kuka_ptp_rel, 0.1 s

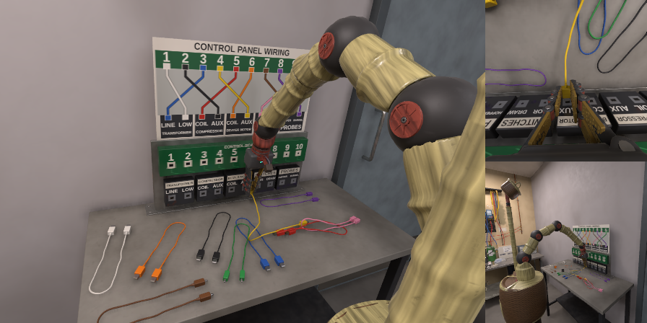R joints -3 36 22 75 2 33 -7, 772 41 89, 23 3 -97, -13 99 0, 18. Torso joints 264. Base. Camera -116 371 612, 87 -28 -40, -27 -96 8

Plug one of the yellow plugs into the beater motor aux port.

PTP_REL {A1 -0.08, A2 0.23, A3 -0.06, A4 -0.22, A5 -0.04, A6 0.05, A7 0.11}
GRIP(0.0)
